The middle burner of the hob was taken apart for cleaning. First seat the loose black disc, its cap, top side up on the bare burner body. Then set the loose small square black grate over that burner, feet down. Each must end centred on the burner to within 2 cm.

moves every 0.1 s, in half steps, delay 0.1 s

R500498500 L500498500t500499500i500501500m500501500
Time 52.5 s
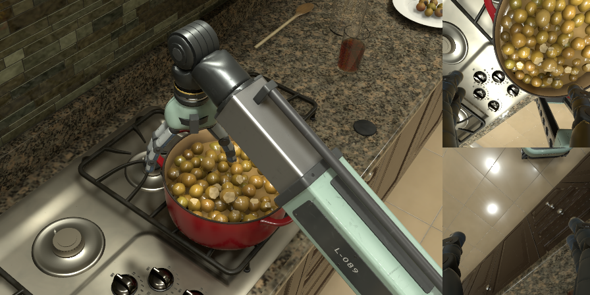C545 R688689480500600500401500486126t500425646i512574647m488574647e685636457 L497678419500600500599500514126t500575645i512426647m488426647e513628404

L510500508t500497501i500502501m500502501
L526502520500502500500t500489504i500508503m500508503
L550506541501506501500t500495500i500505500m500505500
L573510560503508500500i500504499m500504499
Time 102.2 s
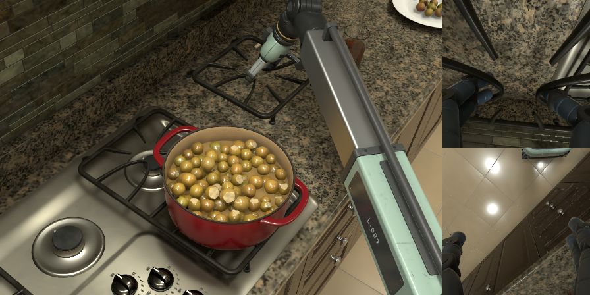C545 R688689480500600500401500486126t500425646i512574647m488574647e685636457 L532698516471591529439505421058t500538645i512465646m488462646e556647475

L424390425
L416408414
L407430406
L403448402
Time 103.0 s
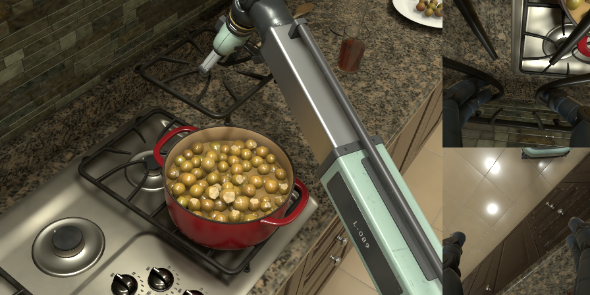C545 R688689480500600500401500486126t500425646i512574647m488574647e685636457 L503681488471591529439506421058t500538645i512465646m488462646e531633449

L390492403
L389490404
L387488405
L387486408
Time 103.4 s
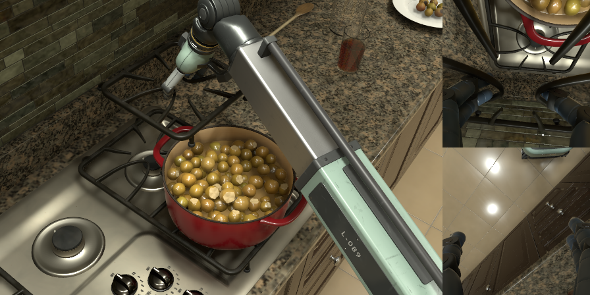C545 R688689480500600500401500486126t500425646i512574647m488574647e685636457 L484681472471591529439506421058t500538645i512465646m488462646e516633435

L386486409
L387488411500498503500
L386490409
L387494411
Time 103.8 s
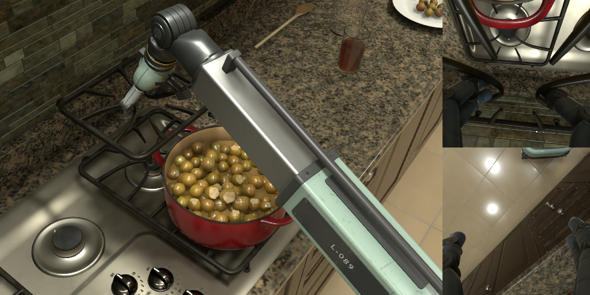C545 R687689480500600500401500486126t500425646i512574647m488574647e685636457 L466681458471591529439505421058t500538645i512465646m488462646e500633423

L387498408
L391506407
L399518403
L409532399
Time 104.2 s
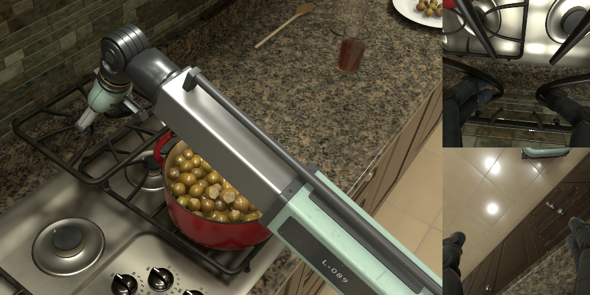C545 R687689480500600500401500486126t500425646i512574647m488574647e685636457 L447684443471591529439505421058t500538645i512465646m488462646e485635411

L424550399
L441568399
L462586405
L477598413
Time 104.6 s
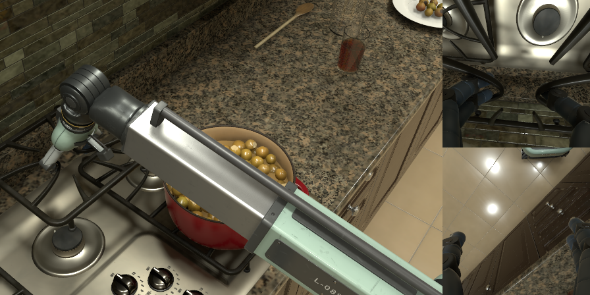C545 R687689480500600500401500486126t500425646i512574647m488574647e685636457 L436696427471591529439505421058t500538645i512465646m488462646e476645398

L492604426
L501602442
L506584462
L507562478
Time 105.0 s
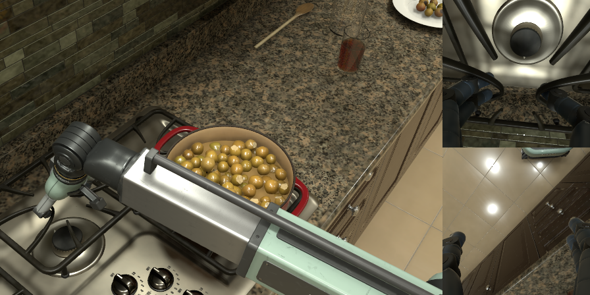C545 R687689480500600500401500486126t500425646i512574647m488574647e685636457 L434712417470591529439505421058t500538645i512465646m488462646e475657390

L506532489
hold
hold
hold
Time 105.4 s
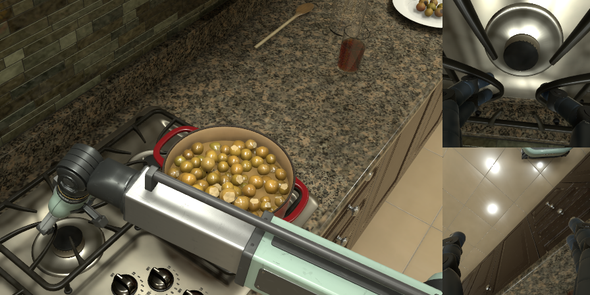C545 R687689480500600500401500486126t500425646i512574647m488574647e685636457 L435720416470591529439505421058t500538645i512465646m488462646e476666388

hold
L506502497
L504516499
L504532499
L504538499
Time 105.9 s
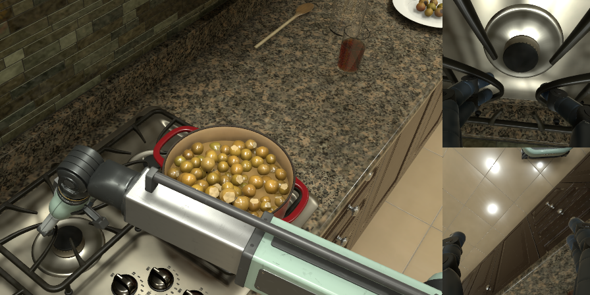C545 R687689480500600500401500486126t500425646i512574647m488574647e685636457 L435722415470591528440505421058t500538645i512465646m488462646e476667388

L504540499
L506538497
L506530497
L506522497
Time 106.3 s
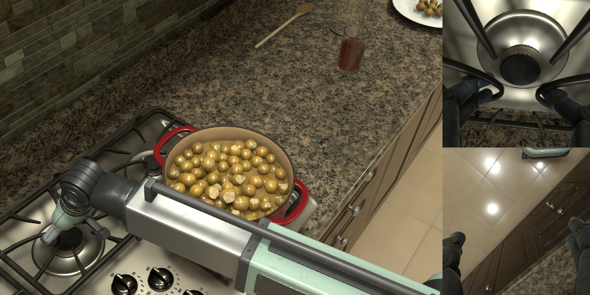C545 R687689480500600500401500486126t500425646i512574647m488574647e685636457 L435731416470591528439505421058t500538645i512465646m488462646e476675388

L503514497
L503508497
hold
hold
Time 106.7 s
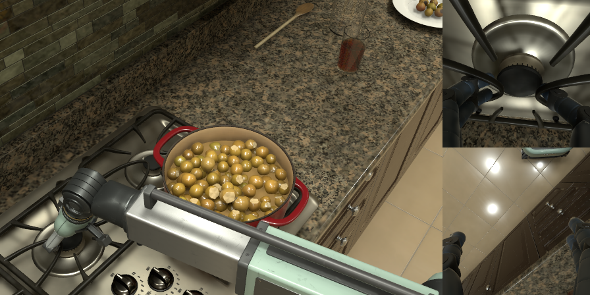C545 R687689480500600500401500486126t500425646i512574647m488574647e685636457 L435734416471591528440505420058t500538645i512465646m488462646e476678388

hold
hold
L503502500t500486497i500510498m500513498
L503500500t500501500i500501500m500500501
L503498500t500502500i500498500m500498500
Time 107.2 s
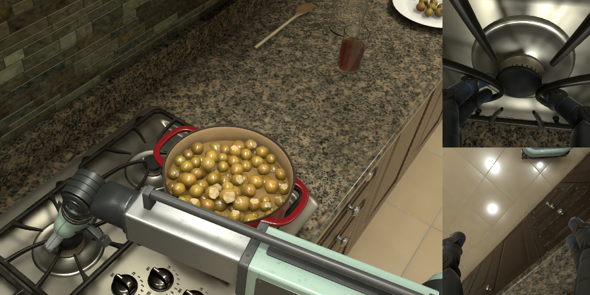C545 R688689480500600500401500486126t500425646i512574647m488574647e685636457 L435735416471591529440506420060t500540645i512464646m488461647e475678388

L503496500500500500500t500503500i500496500m500496500
L501494499t500509500i500488500m500490500
L503490497t500520499i500476499m500479499
L504478496t500519500i500475499m500485500
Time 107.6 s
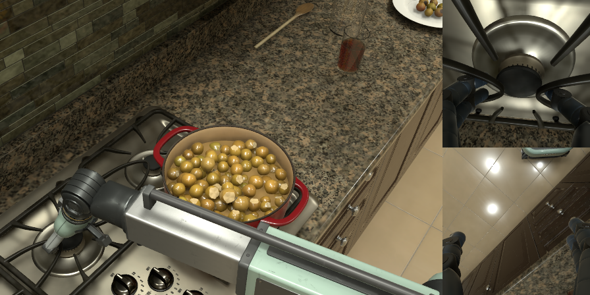C545 R688689480500600500401500486126t500425646i512574647m488574647e685636457 L435734416471591529440506420074t500546645i512457646m488454647e475678388

L507462493t500510500i500487500m500492500
L516442488t500501500i500499500
L525426480m500501500
L540414469
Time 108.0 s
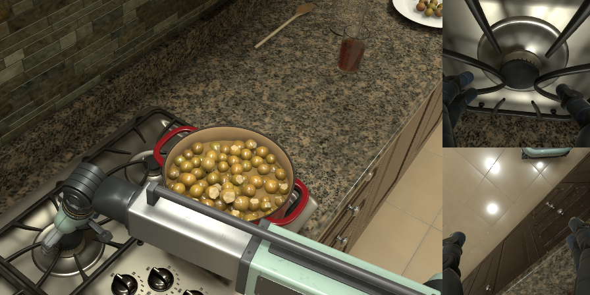C545 R688689480500600500401500486126t500425646i512574647m488574647e685636457 L437727414471591529440506420101t500559645i512441646m488442647e478672386

L549406461i500502500
L553410460
L551420461
L541436471
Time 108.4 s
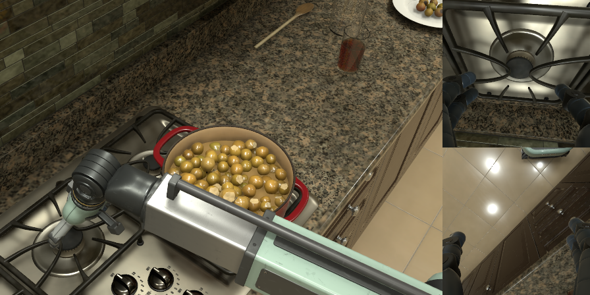C545 R688689480500600500401500486126t500425646i512574647m488574647e685636457 L445713408471591529440506420099t500559645i512442646m488443647e486660380

L532452479
L519470488
hold
hold
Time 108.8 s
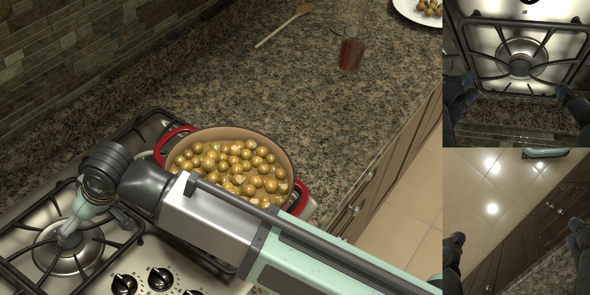C545 R688689480500600500401500486126t500425646i512574647m488574647e685636457 L449707405471591529440506420099t500559645i512442646m488443647e489656378

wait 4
L500500503
hold
hold
hold
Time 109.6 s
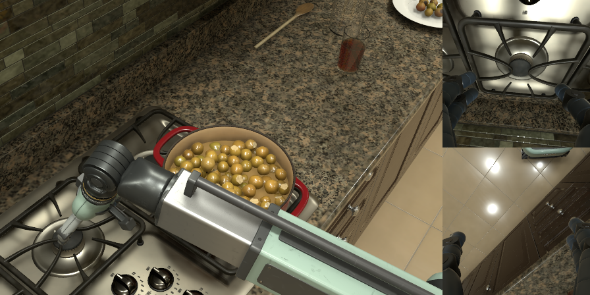C545 R688689480500600500401500486126t500425646i512574647m488574647e685636457 L449707405471591529440506420099t500559645i512442646m488443647e489655378

hold
hold
hold
hold
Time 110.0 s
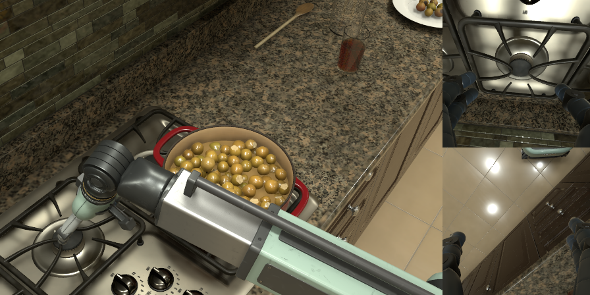C545 R688689480500600500401500486126t500425646i512574647m488574647e685636457 L449707405471591529440506420099t500559645i512442646m488443647e489655378

hold
hold
hold
hold
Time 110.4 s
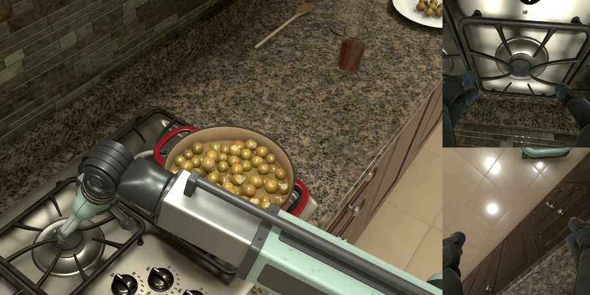C545 R688689480500600500401500486126t500425646i512574647m488574647e685636457 L449707405471591529440506420099t500559645i512442646m488443647e489655378

done
